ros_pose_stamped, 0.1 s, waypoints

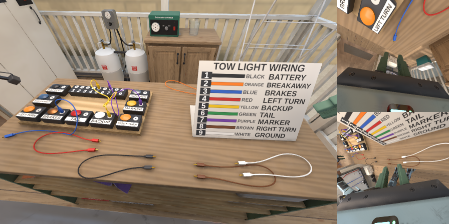R 423 -342 1120, 10 58 -81, 3 -82 -58, 26. L 449 675 1001, -21 36 -91, -90 -43 4, 26. Base. Head 5 47. Camera 177 6 1346, 68 6 -73, 8 -100 0
right_pose: {position: {x: 0.4234, y: -0.3421, z: 1.1196}, orientation: {x: -0.952, y: -0.001, z: -0.052, w: 0.303}}
right_gripper: {position: 0.0255}
left_pose: {position: {x: 0.4495, y: 0.6752, z: 1.0005}, orientation: {x: -0.823, y: 0.526, z: 0.190, w: 0.096}}
left_gripper: {position: 0.0256}
base: {forward: 0.0000, left: 0.0000, turn_left: 0.000}
head: {pan: 0.083, tilt: 0.822}

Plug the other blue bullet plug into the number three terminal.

right_pose: {position: {x: 0.4238, y: -0.3413, z: 1.1190}, orientation: {x: -0.952, y: -0.001, z: -0.052, w: 0.302}}
left_pose: {position: {x: 0.4411, y: 0.6911, z: 0.9448}, orientation: {x: -0.814, y: 0.507, z: 0.243, w: 0.148}}
base: {forward: -0.0008, left: 0.0003, turn_left: 0.000}
